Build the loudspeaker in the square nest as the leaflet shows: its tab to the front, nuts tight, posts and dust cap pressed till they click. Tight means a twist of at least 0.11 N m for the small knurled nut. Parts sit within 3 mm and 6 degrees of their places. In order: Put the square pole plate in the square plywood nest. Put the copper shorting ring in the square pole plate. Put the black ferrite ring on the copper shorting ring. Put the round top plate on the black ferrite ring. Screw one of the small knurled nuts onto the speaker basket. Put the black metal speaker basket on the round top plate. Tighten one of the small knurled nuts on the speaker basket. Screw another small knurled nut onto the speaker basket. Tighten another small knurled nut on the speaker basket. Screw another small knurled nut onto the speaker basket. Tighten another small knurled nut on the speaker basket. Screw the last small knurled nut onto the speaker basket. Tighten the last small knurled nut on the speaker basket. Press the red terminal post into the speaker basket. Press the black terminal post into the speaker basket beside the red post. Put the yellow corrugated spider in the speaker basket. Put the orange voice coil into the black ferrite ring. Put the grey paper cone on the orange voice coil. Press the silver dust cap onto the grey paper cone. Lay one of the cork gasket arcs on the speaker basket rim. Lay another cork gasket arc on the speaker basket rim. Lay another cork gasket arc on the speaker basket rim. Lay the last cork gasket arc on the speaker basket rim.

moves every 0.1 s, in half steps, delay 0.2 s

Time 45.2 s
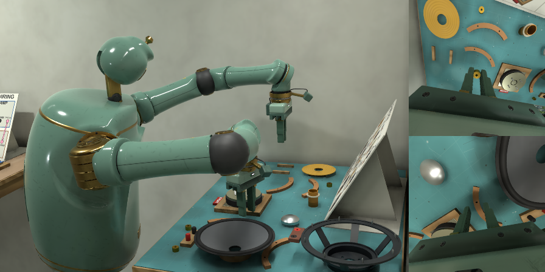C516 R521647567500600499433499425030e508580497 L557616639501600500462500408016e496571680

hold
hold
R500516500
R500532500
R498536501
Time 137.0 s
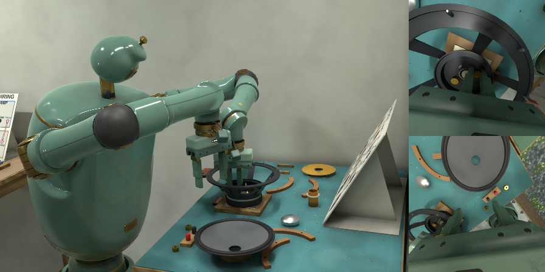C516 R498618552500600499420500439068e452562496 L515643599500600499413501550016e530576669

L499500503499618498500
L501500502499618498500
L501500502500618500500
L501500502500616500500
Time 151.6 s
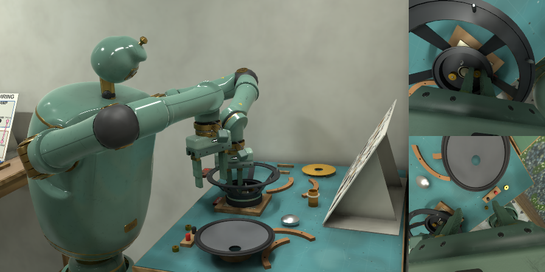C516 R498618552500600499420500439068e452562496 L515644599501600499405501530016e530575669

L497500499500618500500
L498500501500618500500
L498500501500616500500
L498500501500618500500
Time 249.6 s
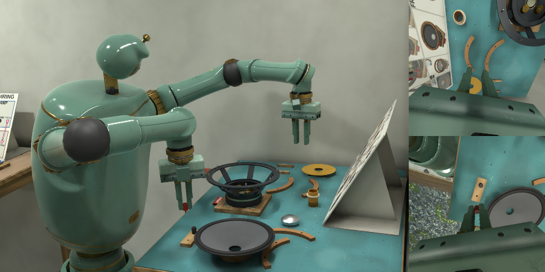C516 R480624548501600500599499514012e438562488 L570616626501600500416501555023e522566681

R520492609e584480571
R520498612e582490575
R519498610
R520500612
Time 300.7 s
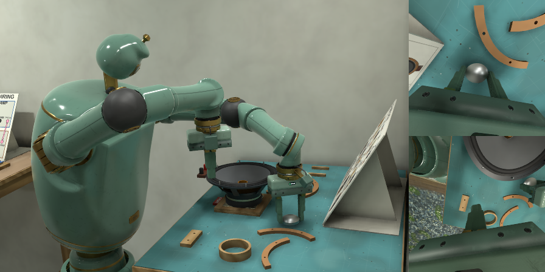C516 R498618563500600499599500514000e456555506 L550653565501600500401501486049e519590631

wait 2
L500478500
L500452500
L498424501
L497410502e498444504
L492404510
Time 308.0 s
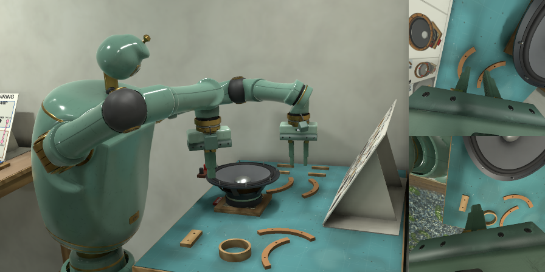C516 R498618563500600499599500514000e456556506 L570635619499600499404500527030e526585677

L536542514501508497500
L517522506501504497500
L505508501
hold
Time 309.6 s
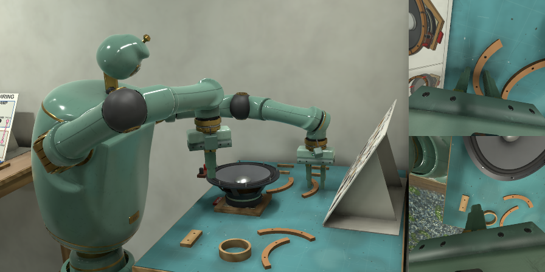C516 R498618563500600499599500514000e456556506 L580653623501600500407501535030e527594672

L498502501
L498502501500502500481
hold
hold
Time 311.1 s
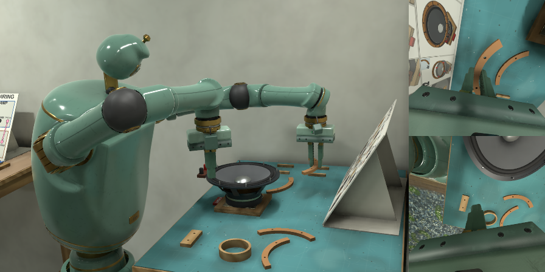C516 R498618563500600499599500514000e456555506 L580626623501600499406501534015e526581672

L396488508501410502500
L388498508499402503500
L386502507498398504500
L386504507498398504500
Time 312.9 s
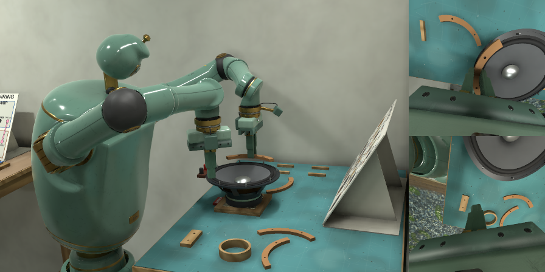C516 R498618563500600499599500514000e456555506 L531624625501600499463500407015e515562697

L498518501
L498514501
L500512500
L500512500
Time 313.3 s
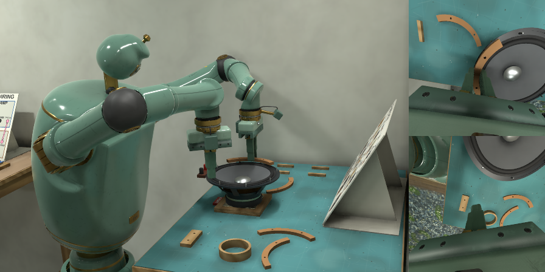C516 R498618563500600499599500514000e456555506 L531628625501600499462500408015e516564697

hold
L498504501
hold
hold
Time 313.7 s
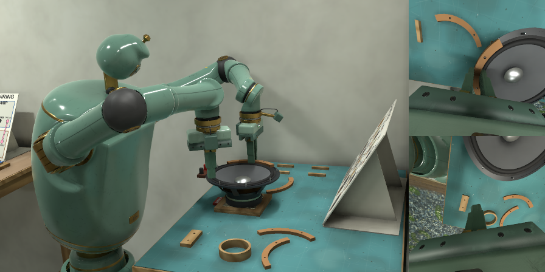C516 R498618563500600499599500514000e456555506 L531629625501600499462500408015e516565696

R514514496501484502530 L498502501500500500515
R534528491501464502500 L500500500500500500505
R553542487500444500500 L505484497
R565550485501432497500 L515468494
R573556482501424497500 L538462487
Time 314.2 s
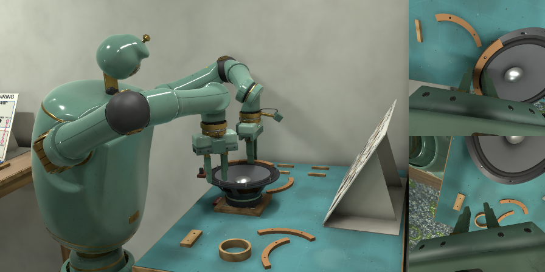C516 R506624561499600499590501543030e459558507 L532626625501600499462499408020e516564696

R578558482500420500500 L561466478
R579560481500418500500 L571472474
R578560482501420497500 L569476475
R571556483500424496500 L554480482
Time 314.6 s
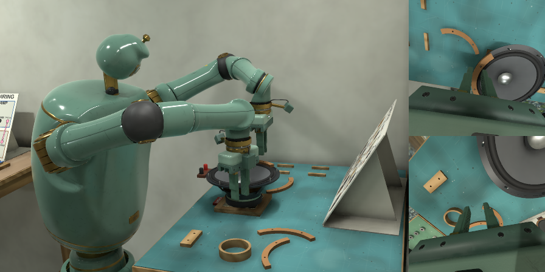C516 R520635557498600499558502582030e466566513 L543620621500600499462499408020e518562690

R568552485501428497500 L538486487
R553540487499444498500 L519494493
R537528492499462498500
R519514496501480497500
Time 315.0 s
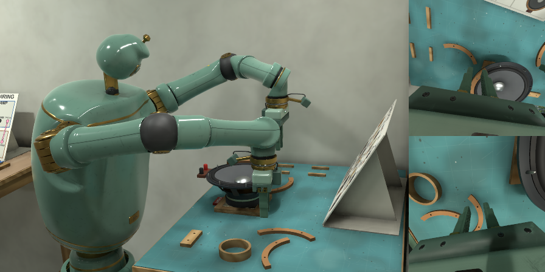C516 R534645554498600499512501599030e473574521 L552617618500600499462500408020e520561684

hold
hold
L500502500
hold
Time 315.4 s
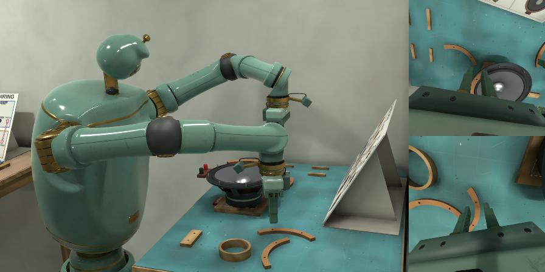C516 R536647553499600499503501600030e474576522 L552617618501600499462500408020e520561684

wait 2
R500518500
R500532500
R500538500
R500532500
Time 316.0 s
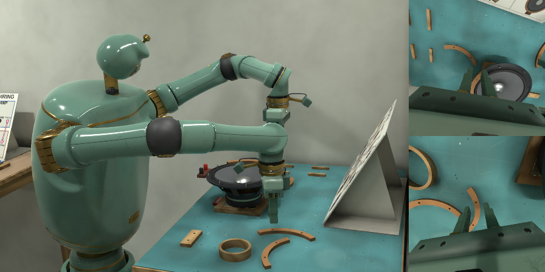C516 R537650553499600499503501600030e474578522 L552617618501600499462500408020e520561684

R498522501499500498500
R498512501
hold
hold
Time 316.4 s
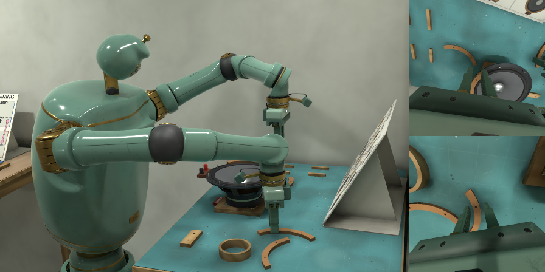C516 R537655553500600499503501600030e475581523 L552617618501600499462500408020e520561684

R500502500500500500480
hold
hold
hold
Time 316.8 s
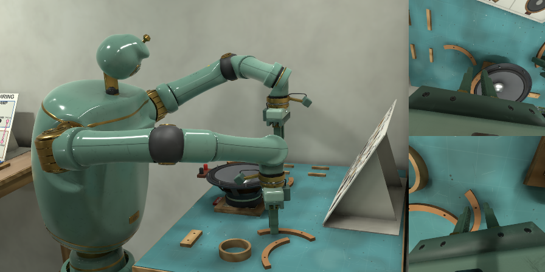C516 R537655553500600499503501600015e475581523 L552617618501600499462500408020e520561684

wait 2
R497474499
R497444499
R498414501
R498398501
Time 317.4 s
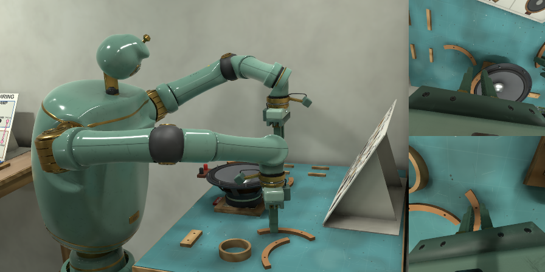C516 R537651553500600499503501600015e474577522 L552617618501600499462500408020e520561684

R497388502498498501500
R491392508498492501500
R468428535501468502500
R443466564501440502500
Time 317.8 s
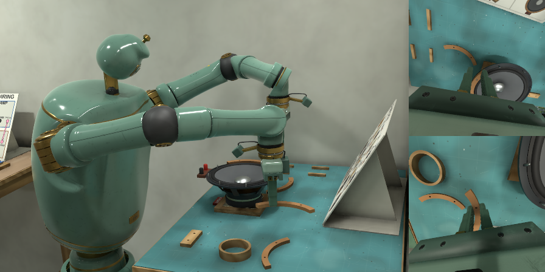C516 R536627554500600498501502600015e471564524 L552617618501600499462500408020e520561684

R429492579500424500500
R425500586500420500500
R424502587501418502500
R422502588501418502500
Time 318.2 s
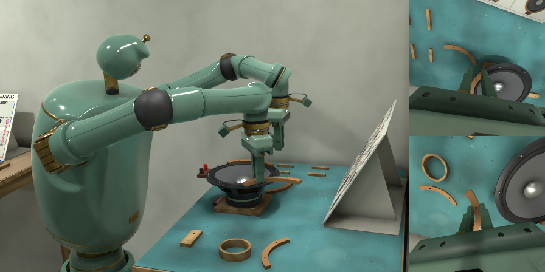C516 R525622567501600498460502592015e469558523 L552617618501600499462500408020e520561684

R423504590501418502500
R424504587501418502500
R425506586501420502500
R429510579500426500500
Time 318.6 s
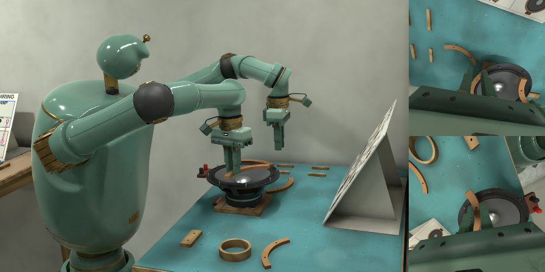C516 R508622587501600499412501547015e469556528 L552617618501600499462500408020e520561684

R443516564500440500500
R461518544501460502500
R481514523503478501500
R492508507
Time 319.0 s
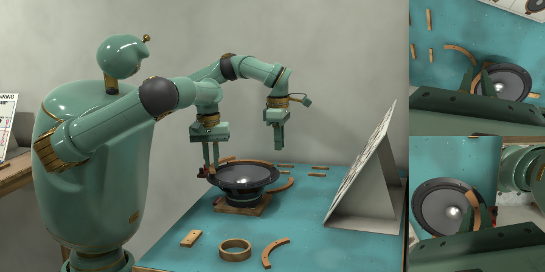C516 R497624600501600498400501508015e472555535 L552617618501600499462500408020e520561684

hold
hold
hold
R498508501500502500500
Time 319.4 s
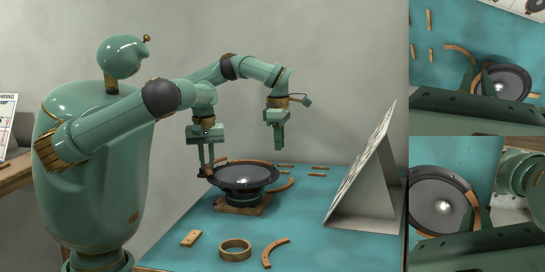C516 R495625602501600500400501502015e472556535 L552617618501600499462500408020e520561684

R498516501
R499518503
R498516501
R498514501
R497512499
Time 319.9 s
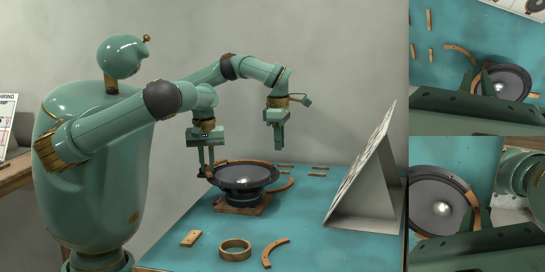C516 R495628602501600500400501503015e473558535 L552617618501600499462500408020e520561684

R497508499
hold
R498502501
hold
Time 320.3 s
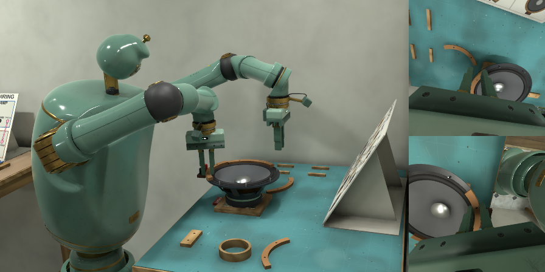C516 R495630602501600500400501502015e473558535 L552617618501600499462500408020e520561684

R498502501501500502514
R498502501501500502505
R499498498
R501476495500502500500
R507458484499504498510
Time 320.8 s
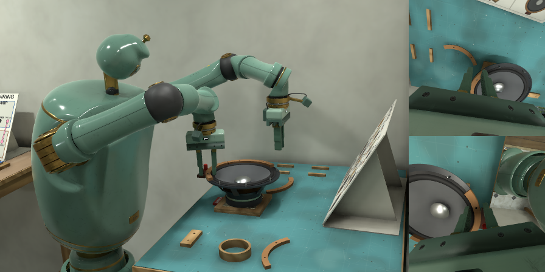C516 R495630602500600500400500502020e473559535 L552617618501600499462500408020e520561684

R521466453499508498500
R535484419500514500500
R544498402501518502500
R547500398500518500500
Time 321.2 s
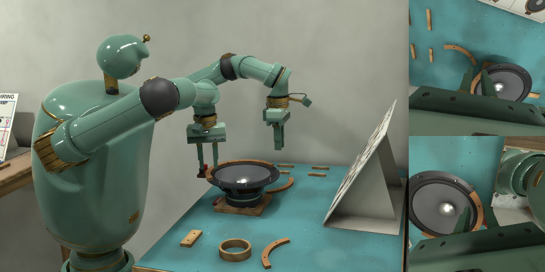C516 R498623595501600500400501507030e469555528 L552617618501600499462500408020e520561684

R545504399497518499500
R545508399497518499500
R544524402498516501500
R543540405500516500500
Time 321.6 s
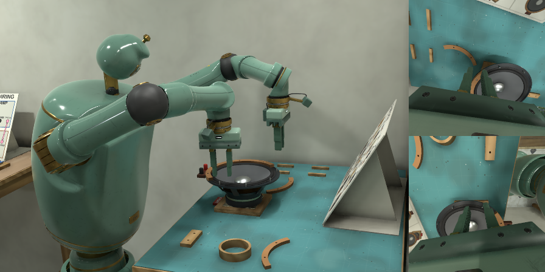C516 R508623574500600500402500520030e464557516 L552617618501600499462500408020e520561684

R543548407499516498500
R541550408499516498500
R541548408497516499500
R541548408497518499500
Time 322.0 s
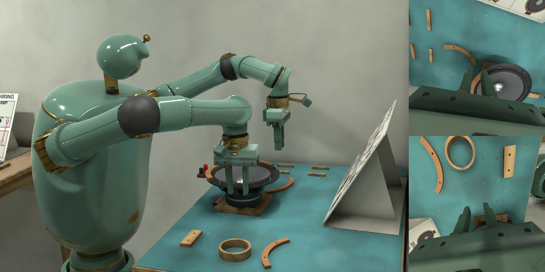C516 R518633551500600500405500532030e462563508 L552617618501600499462500408020e520561684

R540548411499516498500
R537546418499514498500
R529542434499512498500
R519532458499508498500
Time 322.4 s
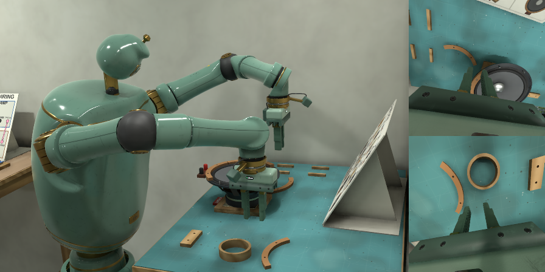C516 R525641534499600499409500542030e462571505 L552617618501600499462500408020e520561684

R509518481
hold
hold
hold
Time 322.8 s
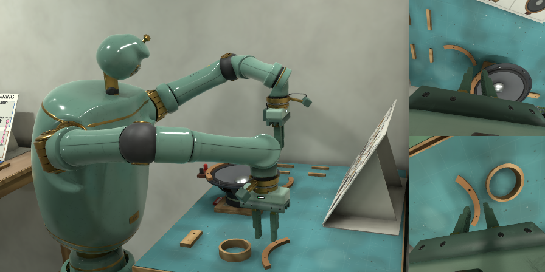C516 R529647526500600499411500546030e463574505 L552617618501600499462500408020e520561684

hold
hold
R500518500
R501532502
R501538502
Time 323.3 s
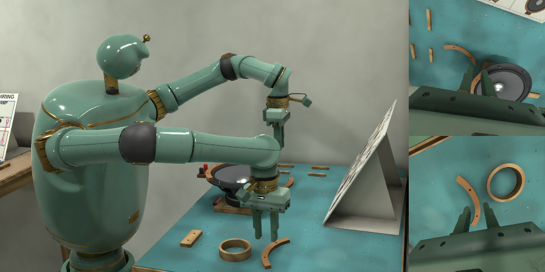C516 R529647527500600499411501546030e463574505 L552617618501600499462500408020e520561684

R500532500
R499522498
R500512500
hold
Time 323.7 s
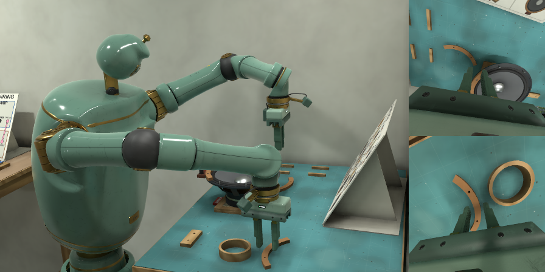C516 R529654527500600499411500546030e464578505 L552617618501600499462500408020e520561684

R498504501
R498502501500500500481
hold
hold
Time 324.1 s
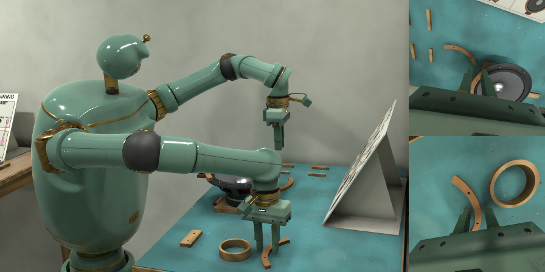C516 R529655527500600499411500546030e464579505 L552617618501600499462500408020e520561684

hold
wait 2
R497478499
R497452499
R498424501
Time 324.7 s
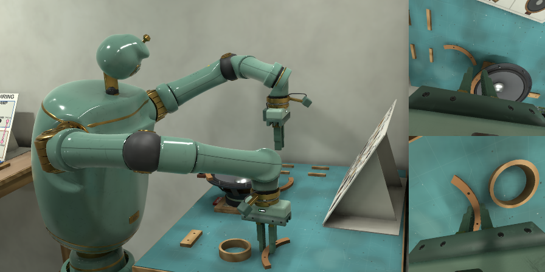C516 R529655527500600499411500546015e464578505 L552617618501600499462500408020e520561684

R498408501
R498398501
R496402505501496502500e490440515
R490420527500476500500
